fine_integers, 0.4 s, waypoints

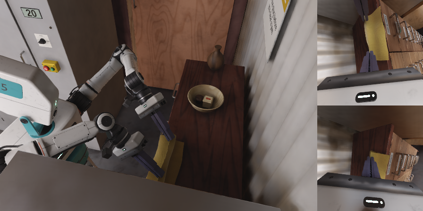R 572 12 55, 76 -6 -64, -64 -10 -76, 2. L 548 170 53, 73 -36 -58, -64 -10 -76, 2. Camera 752 -355 836, -29 62 -73, 91 40 -2
57191,1247,5469,-17969,16654,-8931,192,54774,17005,5287,-17205,18548,-12269,190

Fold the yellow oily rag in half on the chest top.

57957,1319,2915,-17868,16543,-9017,2192,55593,17160,2867,-17132,18504,-12339,2191
